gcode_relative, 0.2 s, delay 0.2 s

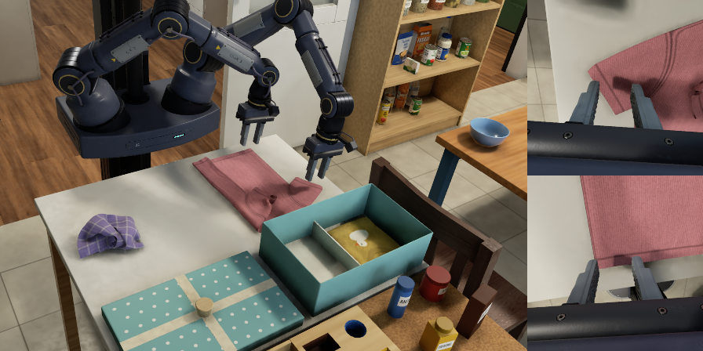R 324 230 53, 1 -14 -99, 3 -99 14, 38. L 556 310 52, 0 -13 -99, 3 -99 13, 36. Base. Camera 1499 -562 945, -66 48 -58, 53 84 10

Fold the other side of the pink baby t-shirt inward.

T1 G91 G1 X0.3 Y0.4 Z-1.1 A0.4 B-0.2 C-0.1 S41.0
T2 G91 G1 X0.4 Y0.6 Z-1.1 A0.3 B-0.3 C0.0 S40.2
